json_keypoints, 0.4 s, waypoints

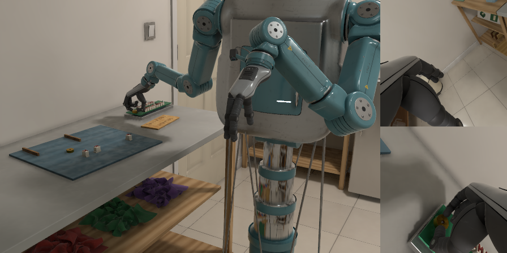R -164 -713 876, 1 1 -100, 12 -99 -1, 10, tips 17 29 106, 18 64 108, 6 43 74. L 469 56 1107, 0 0 -100, -100 0 0, 96, tips 15 12 123, 21 -106 124, 4 -106 125. Base. Camera 1332 414 1406, -83 -47 -31, -49 87 0
{"right": {"points": [-164.4, -714.1, 996.2, -165.6, -698.6, 876.3, -161.9, -728.1, 876.1], "thumb": [16.8, 29.0, 106.3], "index": [17.6, 64.3, 107.6], "middle": [6.4, 43.1, 74.3]}, "left": {"points": [468.5, 55.7, 1226.7, 410.5, 55.7, 1106.7, 526.5, 55.8, 1106.8], "thumb": [15.2, 12.0, 123.1], "index": [21.2, -105.7, 124.2], "middle": [4.1, -106.2, 125.3]}, "base": [0.0, 0.0, 0.000]}

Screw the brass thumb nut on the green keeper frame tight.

{"right": {"points": [-164.5, -711.8, 995.5, -156.4, -705.0, 875.5, -171.0, -718.6, 875.4], "thumb": [18.1, 37.4, 102.9], "index": [18.7, 55.4, 103.5], "middle": [6.5, 43.2, 69.2]}, "left": {"points": [469.3, 55.4, 1226.7, 411.3, 55.4, 1106.7, 527.3, 55.5, 1106.7]}, "base": [0.0, -0.1, 0.000]}
